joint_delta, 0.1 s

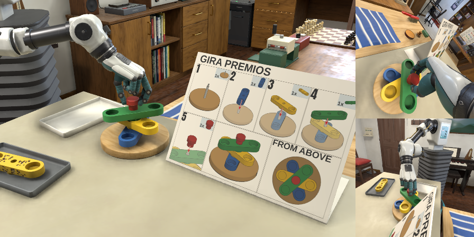R joints 14 50 87 43 -64 10, 495 -542 134, 0 0 -100, 98 -20 0, 28, tips 7 26 123, 25 67 125, 6 70 125, -10 42 56, -22 41 51. Torso joints 378. Base. Camera 531 -1498 544, 8 89 -44, 100 -10 0

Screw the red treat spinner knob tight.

R501509494538506452485t517529490i496488496m500486495r500500500l500500500 B500500500
